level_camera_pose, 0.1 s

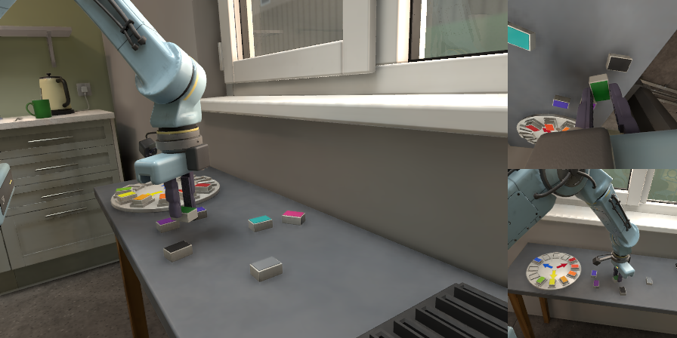R -119 179 526, 1 100 0, -48 0 -88, 23. Camera 245, -2 24 97, 100 7 0
R470545381501600500452500412023

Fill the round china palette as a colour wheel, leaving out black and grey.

R463545393500600500455500411019
